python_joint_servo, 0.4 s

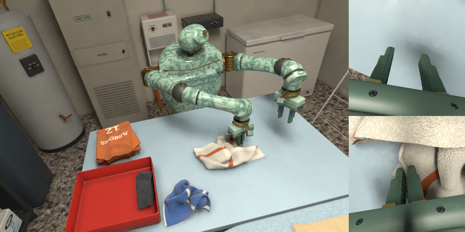R joints 115 -19 -106 41 -102 99 14, 595 115 816, 0 1 -100, 22 -97 -1, 6. L joints 113 42 -74 76 142 -141 18, 625 306 943, 1 2 -100, -94 -33 -1, 40. Torso joints 153. Base. Camera 1304 -243 1584, -80 7 -60, 18 98 -12
right.servo_j([1.999, -0.331, -1.855, 0.710, -1.788, 1.730, 0.249])
right.gripper.move(0.006)
left.servo_j([1.974, 0.736, -1.299, 1.324, 2.483, -2.455, 0.306])
left.gripper.move(0.040)
torso.move(0.153)
base.move(0.000, 0.000, 0.000)

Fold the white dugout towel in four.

right.servo_j([1.993, -0.333, -1.857, 0.703, -1.789, 1.727, 0.246])
right.gripper.move(0.000)
left.servo_j([1.974, 0.735, -1.299, 1.321, 2.483, -2.456, 0.305])
